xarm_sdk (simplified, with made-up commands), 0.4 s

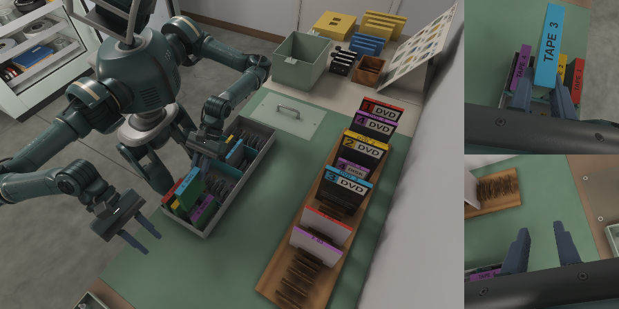R 482 -419 293, 71 0 -71, 0 -100 0, 31. L 413 -185 212, 5 -70 -71, -100 -7 0, 21. Base. Camera 795 -466 892, -39 47 -79, 82 57 -7
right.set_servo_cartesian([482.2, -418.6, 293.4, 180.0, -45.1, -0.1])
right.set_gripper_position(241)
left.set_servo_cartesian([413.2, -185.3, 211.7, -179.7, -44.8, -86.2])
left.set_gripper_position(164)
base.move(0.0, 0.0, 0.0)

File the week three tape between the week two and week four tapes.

right.set_servo_cartesian([482.2, -418.2, 293.4, 180.0, -45.1, -0.1])
left.set_servo_cartesian([408.3, -195.5, 173.4, -179.6, -45.2, -88.3])
left.set_gripper_position(2)
